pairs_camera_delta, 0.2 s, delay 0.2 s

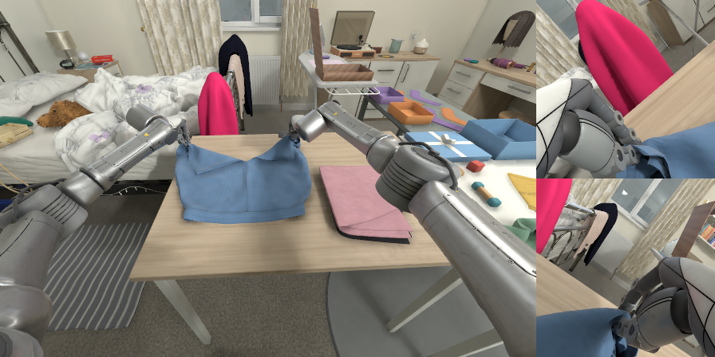R 104 -172 876, -2 42 91, -4 -91 41, 0, tips 19 52 132, 24 67 134, 5 56 138, -11 57 132. L -340 -151 868, 3 56 82, -12 82 -56, 0, tips 17 -43 134, 26 -54 136, 6 -55 135, -11 -51 132. Base. Camera 1258, 0 -76 -65

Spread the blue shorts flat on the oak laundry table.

R: position x=+0 y=+2 z=+1 thumb thumb_x=-1 thumb_y=+8 thumb_z=-5 index index_x=-1 index_y=-2 index_z=-1 middle middle_x=+1 middle_y=+0 middle_z=-3 ring ring_x=+0 ring_y=+11 ring_z=+1 | L: position x=-1 y=+1 z=+3 rotation rx=+0.1 ry=+0.0 rz=+0.0 thumb thumb_x=+1 thumb_y=-17 thumb_z=-8 index index_x=-2 index_y=+3 index_z=-2 middle middle_x=+0 middle_y=-3 middle_z=-2 ring ring_x=-1 ring_y=-13 ring_z=+2
